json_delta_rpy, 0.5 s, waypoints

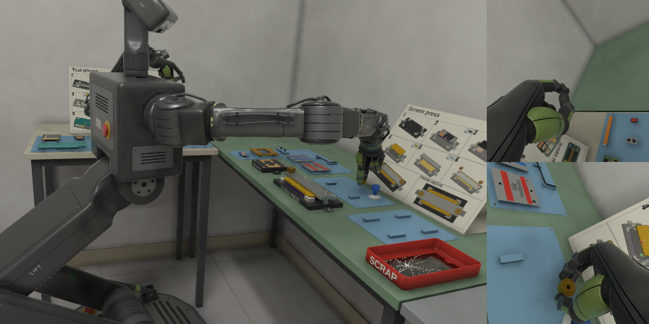R 632 -292 43, 1 0 -100, 85 53 0, 21, tips 16 31 123, 24 65 125, 7 68 125, -10 41 57, -22 41 51. L 328 468 230, 31 15 -94, -85 -39 -34, 0, tips 33 -78 94, 29 -110 121, 5 -40 64, -10 -37 59, -22 -38 55. Base. Camera -331 -1019 403, 55 78 -28, 83 -55 8

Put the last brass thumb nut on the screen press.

{"right": {"position": {"x": -84.0, "y": -21.3, "z": 43.9}, "rotation": {"roll": -2.0, "pitch": -8.2, "yaw": 0.3}, "grip": 0.07, "thumb": {"thumb_x": 0.0, "thumb_y": 9.9, "thumb_z": -2.5}, "index": {"index_x": -1.0, "index_y": -3.7, "index_z": -1.5}, "middle": {"middle_x": -0.4, "middle_y": -6.6, "middle_z": -1.5}, "ring": {"ring_x": -0.1, "ring_y": 1.1, "ring_z": -0.5}, "little": {"little_x": 0.7, "little_y": -0.8, "little_z": 0.5}}, "left": {"position": {"x": -1.0, "y": 0.8, "z": 0.0}, "rotation": {"roll": 0.0, "pitch": 0.4, "yaw": 0.0}, "thumb": {"thumb_x": 0.3, "thumb_y": 0.2, "thumb_z": 0.6}, "index": {"index_x": 0.0, "index_y": 0.2, "index_z": -0.3}, "middle": {"middle_x": 0.0, "middle_y": 0.1, "middle_z": 0.0}, "ring": {"ring_x": 0.0, "ring_y": 0.0, "ring_z": -0.1}, "little": {"little_x": 0.2, "little_y": -0.1, "little_z": 0.0}}, "base": {"forward": -0.1, "left": -0.2, "turn_left": 0.0}}
